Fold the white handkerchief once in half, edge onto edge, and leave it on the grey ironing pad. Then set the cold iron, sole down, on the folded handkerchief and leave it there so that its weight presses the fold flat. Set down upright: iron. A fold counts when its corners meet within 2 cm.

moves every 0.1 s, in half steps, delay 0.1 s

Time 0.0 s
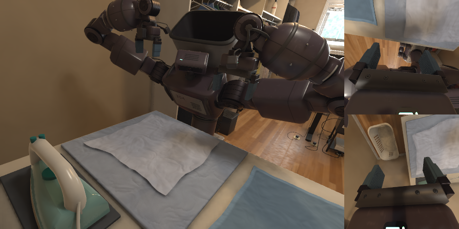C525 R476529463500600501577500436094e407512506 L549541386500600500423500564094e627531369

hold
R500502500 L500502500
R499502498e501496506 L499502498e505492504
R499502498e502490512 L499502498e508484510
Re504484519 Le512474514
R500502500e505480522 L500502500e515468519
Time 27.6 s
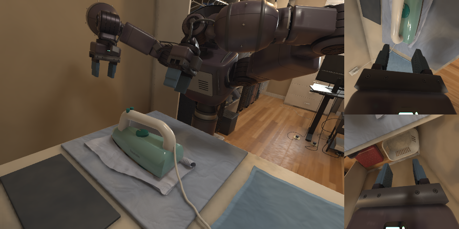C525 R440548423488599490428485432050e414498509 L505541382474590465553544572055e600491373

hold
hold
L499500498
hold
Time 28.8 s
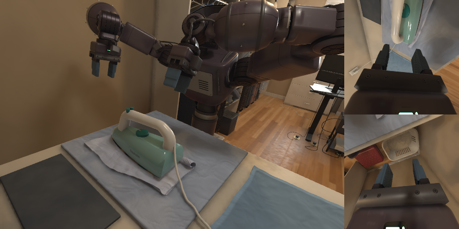C525 R441547423488599490428484432050e414498509 L505541382474590465553544572055e600491373

done
